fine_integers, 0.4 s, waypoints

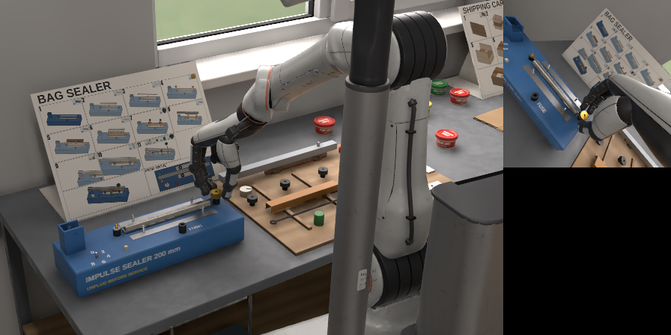R 556 92 102, 0 -2 -100, 89 46 -1, 26, tips 21 43 177, 34 90 178, 9 90 178, -14 57 94, -30 56 84. Base. Camera -729 631 887, 80 -39 -47, -43 -90 1
55614,9152,10233,16304,26809,-243,2585,2077,4268,17697,3371,8992,17845,908,8975,17803,-1377,5679,9405,-3003,5573,8436,0,0,0

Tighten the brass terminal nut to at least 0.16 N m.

55742,9060,10064,10537,29506,511,2629,2096,4220,17696,3369,8987,17846,906,9002,17802,-1380,5681,9370,-3012,5582,8418,12,0,3
